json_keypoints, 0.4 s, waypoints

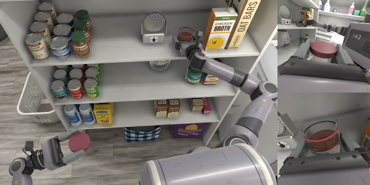R 506 -642 1203, 75 -63 -18, -65 -76 -3, 94. L 472 60 1184, -42 -90 14, -90 43 0, 75. Camera 99 144 1895, 41 -44 -80, -75 -67 -1
{"right": {"points": [416.0, -565.9, 1224.7, 543.3, -598.6, 1204.8, 469.4, -685.4, 1201.5]}, "left": {"points": [523.1, 167.6, 1167.0, 429.4, 80.5, 1184.3, 515.5, 39.9, 1184.2]}}

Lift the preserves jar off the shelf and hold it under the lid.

{"right": {"points": [415.8, -564.5, 1228.3, 535.7, -605.7, 1207.8, 476.3, -675.5, 1205.6]}, "left": {"points": [523.0, 167.5, 1167.1, 433.8, 78.3, 1184.4, 510.9, 41.9, 1184.3]}}
